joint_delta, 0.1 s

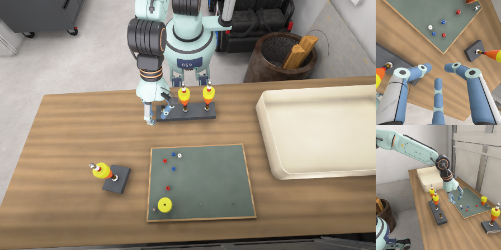R joints 13 14 95 0 44 65, 529 -134 164, 28 -10 -95, 18 -97 16, 31, tips 0 -24 147, 20 11 146, -21 12 146. Torso joints 206. Base. Camera 842 -24 689, -46 -1 -89, 5 100 -4

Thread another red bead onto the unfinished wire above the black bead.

R484576426493503530502t500499500i502501500m499500500 B500500500
